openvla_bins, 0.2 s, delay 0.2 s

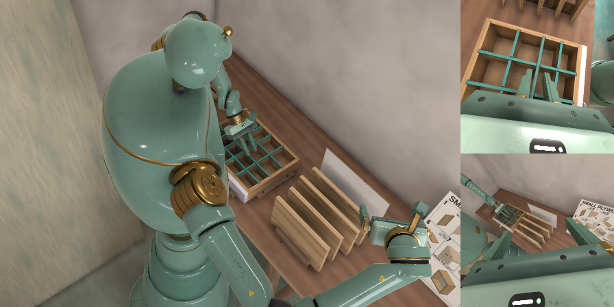R 367 141 1163, 11 -32 94, 99 16 -6, 110. L 75 -11 1865, 38 87 31, -77 49 -41, 22. Base. Camera 1566, 4 -60 -80

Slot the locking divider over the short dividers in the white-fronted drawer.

128 128 128 128 128 128 255 119 105 120 129 116 112 161 128 128 128
